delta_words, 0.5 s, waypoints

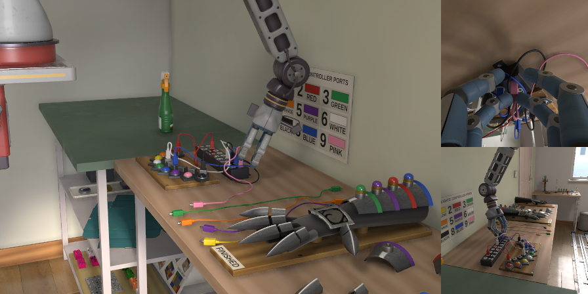R 78 397 1347, -40 92 3, -11 -2 -99, 23, tips 18 -20 146, 18 19 147, -18 9 145, -18 -10 144. Base. Camera 451, 0 26 96, 100 -1 0

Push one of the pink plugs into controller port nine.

R right 5 up 25 tipaway 2 ccw 5 tipright 1 close 8t500504500i500497500m500508502r500493503 B500499500
